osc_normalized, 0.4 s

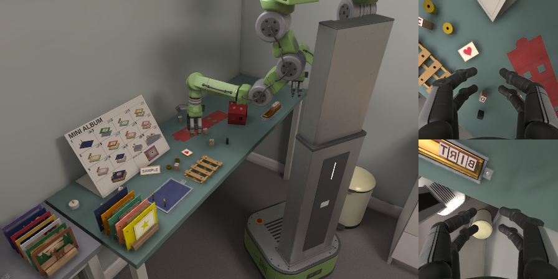R 444 -253 91, 0 0 -100, 83 -56 0, 39, tips 18 -27 146, 18 28 147, -18 27 147, -18 -27 147. L 313 453 94, -2 10 -99, 99 -16 -4, 39, tips 18 27 147, 18 -28 147, -18 -28 147, -18 28 147. Base. Camera -915 881 925, 76 -32 -56, -40 -92 -2

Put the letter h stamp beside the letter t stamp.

[0.000, 0.002, 0.001, 0.000, 0.000, 0.000, 0.38, 0.000, 0.000, 0.000, 0.000, 0.000, 0.000, 0.000, 0.000, 0.000, 0.000, 0.000, 0.000, -0.409, 0.509, -0.097, 0.087, 0.032, -0.467, 0.38, 0.000, 0.000, 0.000, 0.000, 0.000, 0.000, 0.000, 0.000, 0.000, 0.000, 0.000, 0.000, 0.000, 0.000, 0.000]
